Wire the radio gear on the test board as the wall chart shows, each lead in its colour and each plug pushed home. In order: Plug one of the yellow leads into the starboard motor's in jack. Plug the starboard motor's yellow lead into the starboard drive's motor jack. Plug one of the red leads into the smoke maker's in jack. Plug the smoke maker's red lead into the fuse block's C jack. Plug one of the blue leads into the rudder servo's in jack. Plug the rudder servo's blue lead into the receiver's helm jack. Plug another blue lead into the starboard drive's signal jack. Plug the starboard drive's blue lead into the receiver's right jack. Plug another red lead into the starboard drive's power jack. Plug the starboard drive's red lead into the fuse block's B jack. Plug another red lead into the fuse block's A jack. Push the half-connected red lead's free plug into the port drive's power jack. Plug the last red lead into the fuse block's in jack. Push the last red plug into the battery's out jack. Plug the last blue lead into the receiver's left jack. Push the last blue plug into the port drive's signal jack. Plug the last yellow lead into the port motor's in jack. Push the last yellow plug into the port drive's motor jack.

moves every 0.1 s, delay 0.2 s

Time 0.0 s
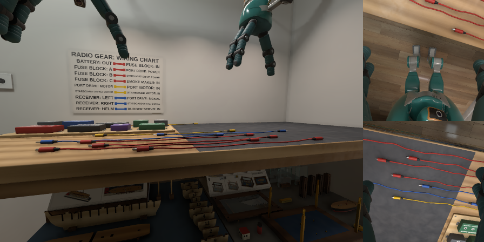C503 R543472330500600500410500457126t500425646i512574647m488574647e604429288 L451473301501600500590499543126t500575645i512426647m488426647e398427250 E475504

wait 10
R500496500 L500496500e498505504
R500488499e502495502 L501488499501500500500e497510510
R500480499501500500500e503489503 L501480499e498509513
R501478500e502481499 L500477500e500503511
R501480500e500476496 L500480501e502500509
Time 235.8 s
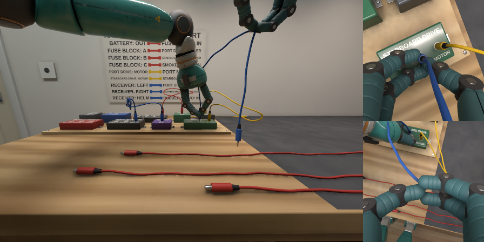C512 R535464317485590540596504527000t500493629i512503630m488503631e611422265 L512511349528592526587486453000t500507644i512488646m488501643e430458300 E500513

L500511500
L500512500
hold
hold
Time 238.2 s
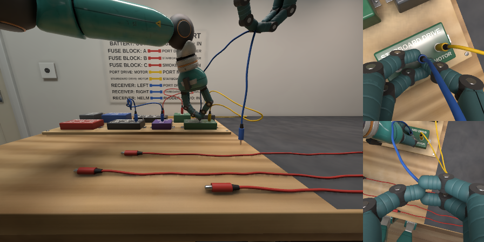C512 R535464317485590540596504527000t500493629i512503630m488503631e611422265 L513513349528592527587487453000t500506644i512488646m488501643e430459300 E500513

hold
L499509500
L499509500498500501500
L499509500
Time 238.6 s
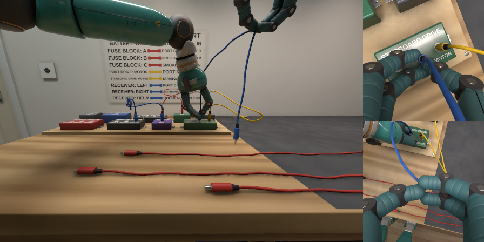C512 R535464317485590540596504527000t500493629i512503630m488503631e611422265 L513513349528592527587487453000t500506644i512488646m488501643e430459300 E500513

hold
hold
L500509499
hold
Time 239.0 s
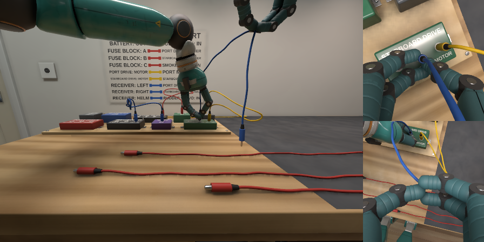C512 R535464317485590540596504527000t500493629i512503630m488503631e611422265 L512513349528592526587487453000t500506644i512488646m488501643e430459300 E500513

hold
hold
hold
hold
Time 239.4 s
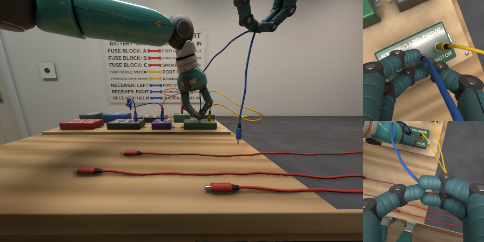C512 R535464317485590540596504527000t500493629i512503630m488503631e611422265 L512513349528592526588487453000t500506644i512488646m488501643e430459300 E500513

hold
hold
hold
hold
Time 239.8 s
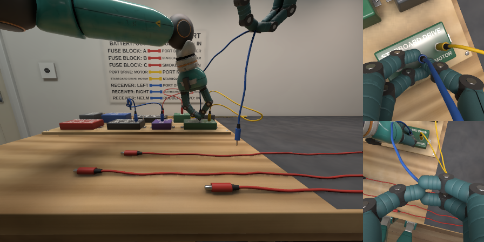C512 R535464317485590540596504527000t500493629i512503630m488503631e611422265 L512513349528592526588487453000t500506644i512488646m488501643e430459300 E500513

hold
hold
L499510500
L499510501t500481490i500524488
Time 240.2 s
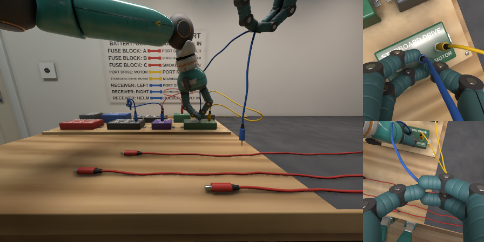C512 R535464317485590540596504527000t500493629i512503630m488503631e611422265 L512513349528592526588487453000t500506644i512488646m488501643e430459300 E500513

hold
L498510501
hold
hold
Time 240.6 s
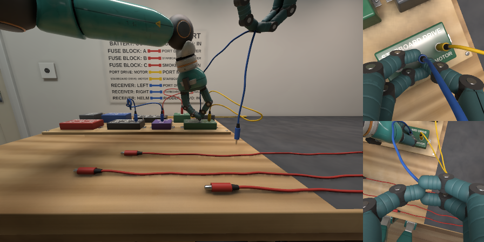C512 R535464317485590540596504527000t500493629i512503630m488503631e611422265 L512513349528592526587487453000t500506644i512489645m488501643e430459300 E500513

hold
L500506500
L500507499
L501507499
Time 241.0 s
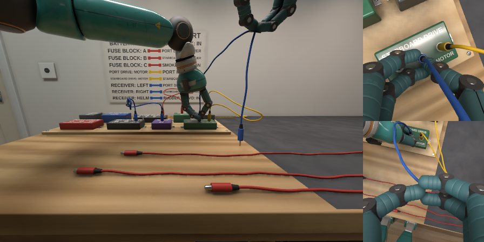C512 R535464317485590540596504527000t500493629i512503630m488503631e611422265 L512514349528592526587486453000t500506644i512489646m488501643e430459300 E500513

L501506498
hold
hold
L500506499
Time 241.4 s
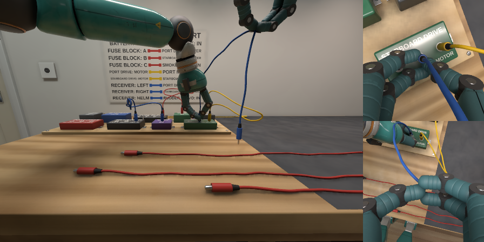C512 R535464317485590540596504527000t500493629i512503630m488503631e611422265 L512514349528592526588487454000t500506644i512488646m488501643e430459300 E500513

hold
hold
hold
hold
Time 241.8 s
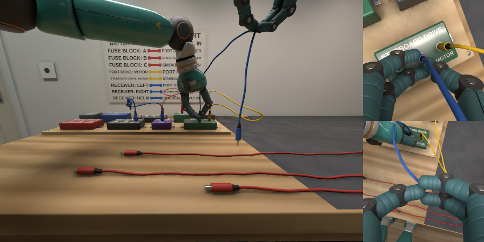C512 R535464317485590540596504527000t500493629i512503630m488503631e611422265 L512514349528592526588487454000t500506644i512488646m488501643e430459300 E500513

L500507499
L500508499
hold
hold
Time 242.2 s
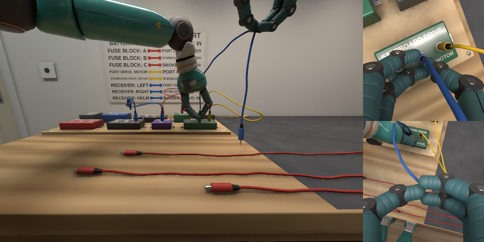C512 R535464317485590540596504527000t500493629i512503630m488503631e611422265 L512514349528592526588487454000t500506644i512488646m488501643e430459300 E500513

hold
hold
L500505499
L500503499
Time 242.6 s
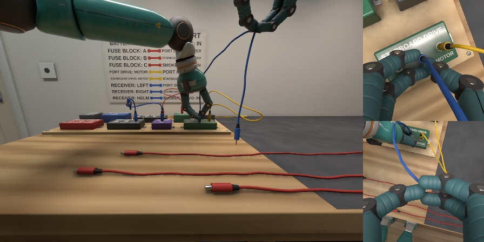C512 R535464317485590540596504527000t500493629i512503630m488503631e611422265 L512514349528592526588487454000t500506644i512488646m488501643e430459300 E500513

L500500499
L500498499
hold
Li500525487
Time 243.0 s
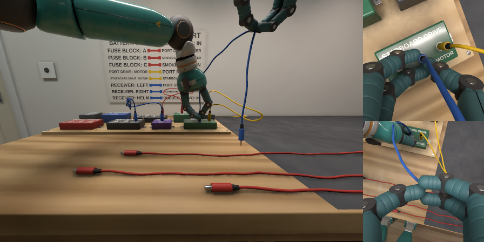C512 R535464317485590540596504527000t500493629i512503630m488503631e611422265 L512513349528593526588487454000t500507644i512488646m488502643e430459300 E500513

hold
hold
hold
hold
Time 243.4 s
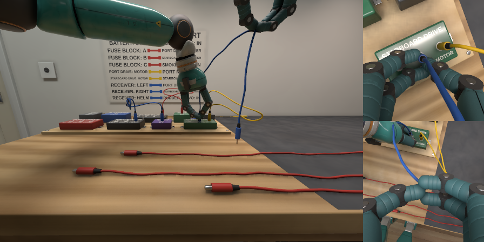C512 R535464317485590540596504527000t500493629i512503630m488503631e611422264 L512513349528593525588487454000t500507644i512488646m488502643e430459300 E500513

hold
hold
Lt500490495i500513494m500505497
Lt500501500i500501500m500501500
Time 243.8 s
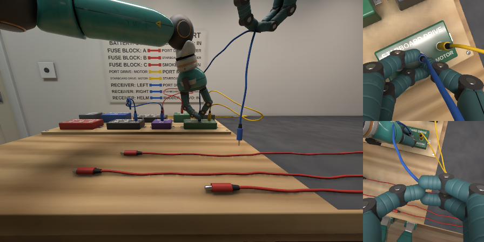C512 R535464317485590540596504527000t500493629i512503630m488503631e611422264 L512513349528593525588487454000t500506644i512488646m488502643e430459300 E500513

Lt500501500i500499500m500498500
Lt500503500i500498500m500497500
Lt500503500i500497500m500496500
Lt500509500i500493499m500488501
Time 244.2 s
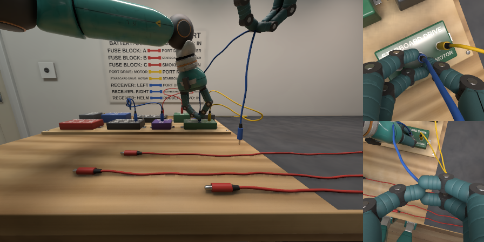C512 R535464317485590540596504527000t500493629i512503630m488503631e611422264 L512513349528593525588487454000t500508645i512486647m488500643e430459300 E500513

Lt500509501i500491500m500486503
Lt500508500i500493500m500487503
Li500499500m500491502
Lt500502500i500503500
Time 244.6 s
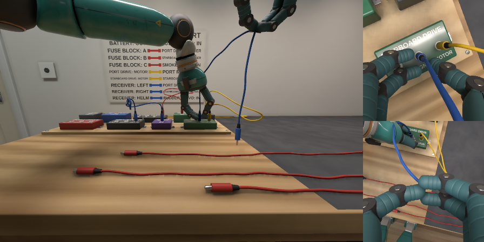C512 R535464317485590540596504527000t500493629i512503630m488503631e611422265 L512513348528593525588487454013t500516645i512480646m488491644e430459300 E500513

Lm500497501
L500501500
hold
Lm500499500
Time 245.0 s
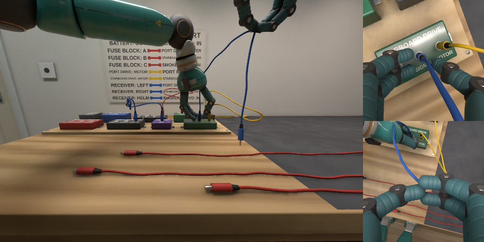C512 R535464317485590540596504527000t500493629i512503630m488503631e611422264 L512513348528593525588487454021t500520645i512480646m488482646e430459300 E500513

L499499498
L498496496
L496493492
L494490487
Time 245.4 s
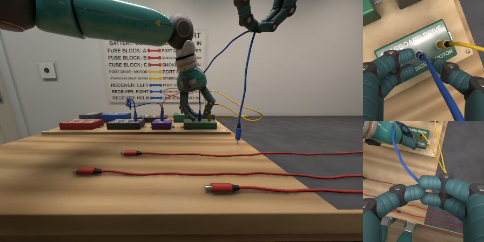C512 R535464317485590540596504527000t500493629i512503630m488503631e611422264 L512513348528593525588487454022t500520645i512481646m488481646e429459300 E500513

L492486484
L491484482
L493488485
L496495493
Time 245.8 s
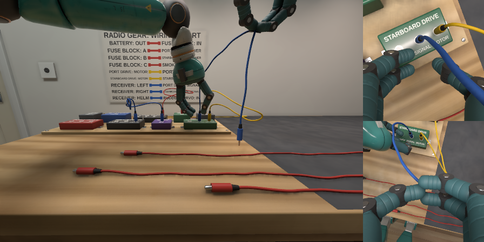C512 R535464317485590540596504527000t500493629i512503630m488503631e611422264 L510509343528593525588487454022t500520645i512481646m488481646e425456299 E500513

hold
hold
hold
hold
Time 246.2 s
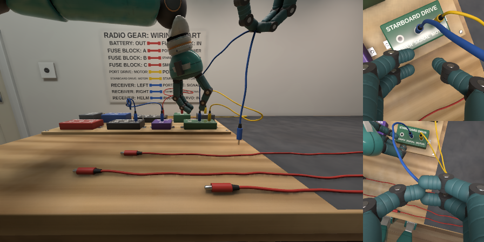C512 R535464317485590540596504527000t500493629i512503630m488503631e611422264 L508505339528593525588487454022t500520645i512481646m488481646e422454298 E500513

L501500499
hold
L501500500
hold
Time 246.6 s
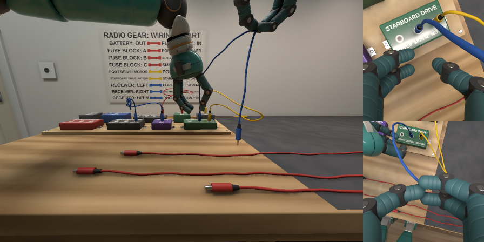C512 R535464317485590540596504527000t500493629i512503630m488503631e611422264 L508505339528593525588486454022t500520645i512481646m488481646e422454298 E500513

hold
hold
hold
hold
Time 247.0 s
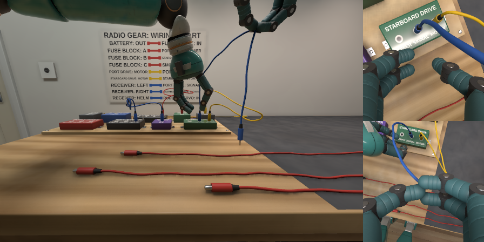C512 R535464317485590540596504527000t500493629i512503630m488503631e611422265 L508505339528593525588487454022t500520645i512481646m488481646e422454298 E500513

hold
hold
hold
hold
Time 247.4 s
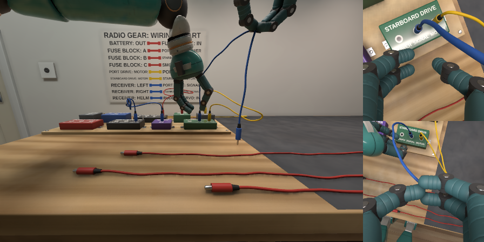C512 R535464317485590540596504527000t500493629i512503630m488503631e611422265 L508505339528593525588487454022t500520645i512481646m488481646e422454298 E500513

hold
hold
hold
hold
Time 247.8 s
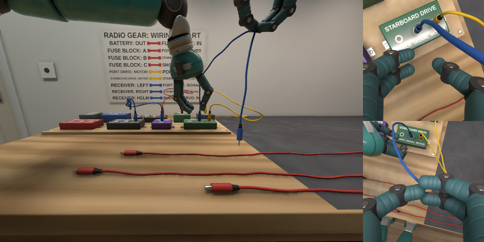C512 R535464317485590540596504527000t500493629i512503630m488503631e611422265 L508505339528593525588487454022t500520645i512481646m488481646e422454298 E500513

hold
hold
hold
hold
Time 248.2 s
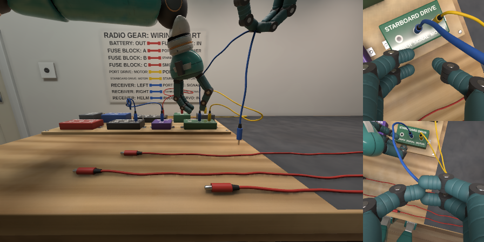C512 R535464317485590540596504527000t500493629i512503630m488503631e611422265 L508505339528593525588487454022t500520645i512481646m488481646e422454298 E500513

L499497500t500502500i500499500m500499500
L494484499501501499500i500498500m500498500e493490497
L488471497502501498500t500502500e485485494
R499501500 L487468493502501497500e481484492
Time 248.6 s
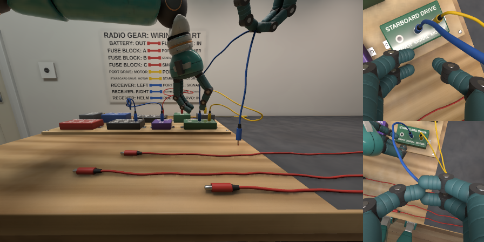C512 R535464317485590540596504527000t500493629i512503630m488503631e611422265 L507504339528593525587486453023t500521645i512480646m488481646e422454298 E500513

R499503500 L489474487502501497500
R499505500 L494482479502501497500
R498506500 L498491471502501497500
R497506499 L501498465502501497500
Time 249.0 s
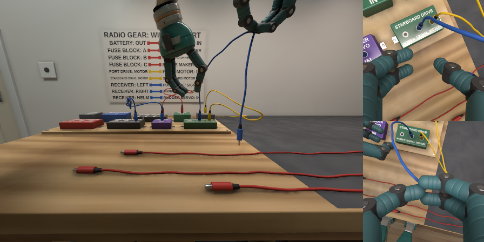C512 R537468321485590540596504528000t500493629i512503630m488503631e613425269 L505496340532591528586485452026t500522645i512479646m488479646e417450299 E500513

R496506499 L502502462502501497500
R495506499 L502503461502501497500
R493505500 L503504461502501497500
R491503500 L503504462502501498500
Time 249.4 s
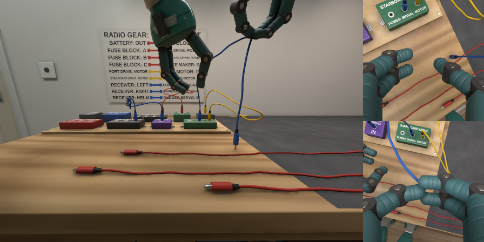C512 R535471321485590540596504528000t500493629i512503630m488503631e613426270 L505494323537588531585482450026t500522645i512479646m488479646e411449296 E500513

R489502499 L504505463501502498500e501495499
R488501499 L506510470501502497500
R488501499 L509517480502501497500
R490501499 L514524490502501497500
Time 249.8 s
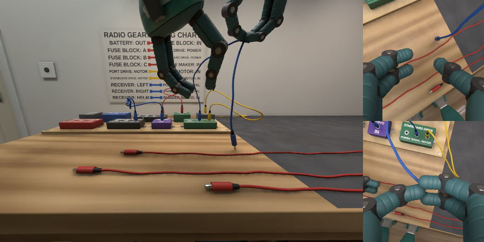C512 R531472321485591540596504528000t500493629i512503630m488503631e610425273 L507495307541585533583481448026t500522645i512479646m488479646e409448295 E500513

R493501500e494495502 L516527498502501497500
L510519500
R499500499
hold
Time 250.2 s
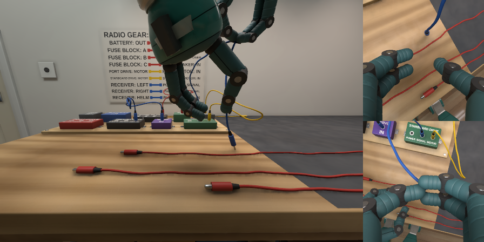C512 R527472321485591540596504528000t500493629i512503630m488503631e606424275 L512505303544582535582479446026t500522645i512479646m488479646e414454298 E500513

hold
hold
L506510502500506496500
L511519503501511492500
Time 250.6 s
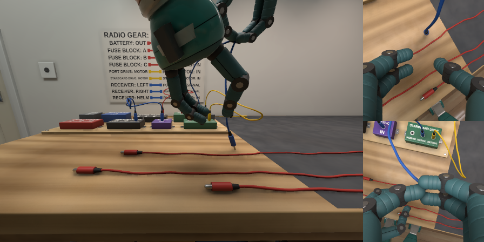C512 R527473320485590540596504528000t500493629i512503630m488503631e606423275 L513506303545582535581479446026t500522645i512479646m488479646e415455299 E500513

L511520505502512492500
L510516507502510493500
L510512509501506496500
L510509511
